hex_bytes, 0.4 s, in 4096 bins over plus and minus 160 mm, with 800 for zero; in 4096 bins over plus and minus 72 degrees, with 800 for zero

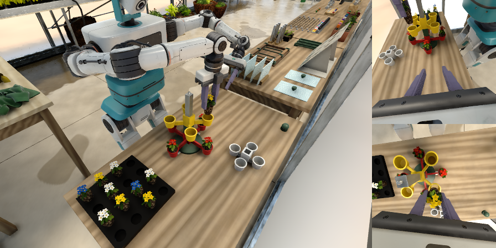R 100 497 644, -1 100 0, 82 1 57, 42. L 205 574 916, -45 71 -54, -77 0 64, 54. Base. Camera 749, 0 69 72, 100 0 0

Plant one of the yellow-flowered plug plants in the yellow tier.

80081D826800800800B07800800800800800800940800800800
